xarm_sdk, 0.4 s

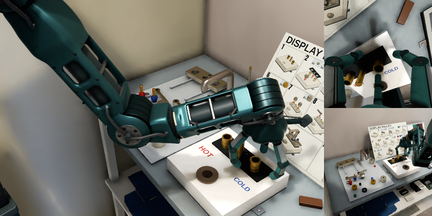R 435 -285 72, 0 1 -100, -94 -35 0, 81, tips 0 -49 152, 42 24 152, -42 24 152. Base. Camera -131 -602 693, 52 61 -59, 74 -67 -4
arm.set_servo_cartesian([434.8, -284.8, 71.7, -179.8, 0.6, -69.8])
arm.set_gripper_position(467)
arm.move_thumb(0.0, -49.4, 152.2)
arm.move_index(42.1, 24.3, 151.9)
arm.move_middle(-42.2, 24.4, 152.3)
base.move(0.0, 0.0, 0.0)

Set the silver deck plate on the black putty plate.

arm.set_servo_cartesian([457.9, -263.0, 150.0, -179.8, 0.3, -64.8])
arm.set_gripper_position(561)
arm.move_thumb(0.0, -57.3, 152.2)
arm.move_index(49.5, 28.8, 151.8)
arm.move_middle(-49.2, 28.2, 152.2)
base.move(-0.1, 0.0, 0.0)
